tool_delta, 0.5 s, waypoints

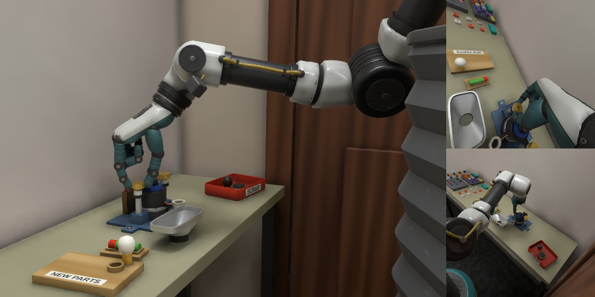R -149 201 770, -1 100 0, -96 -1 -28, 9, tips 15 30 124, 16 63 125, 7 45 63, -10 42 56, -22 42 51. Base. Camera 284, 0 18 98, 100 0 0

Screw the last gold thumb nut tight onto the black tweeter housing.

R500499501501500569491t501512497i502488497m500500500r500500500l500500500 B500500500
